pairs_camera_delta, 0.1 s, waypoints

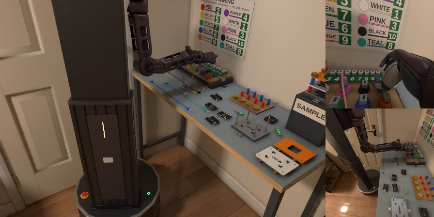R 271 -271 1416, 26 26 93, 91 -38 -15, 11, tips 15 23 90, 14 56 92, 5 36 62, -8 34 55, -18 33 50. Base. Camera 1446, 1 -85 -53

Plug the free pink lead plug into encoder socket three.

position x=-9 y=+27 z=-15 rotation rx=-11.1 ry=+10.9 rz=+12.0 grip=+1 thumb thumb_x=+0 thumb_y=+0 thumb_z=+0 index index_x=+0 index_y=-1 index_z=+0 middle middle_x=+0 middle_y=+1 middle_z=+0 ring ring_x=+0 ring_y=+0 ring_z=-1 little little_x=+0 little_y=+0 little_z=-1 | base forward=+0 left=+0 turn_left=+0.0
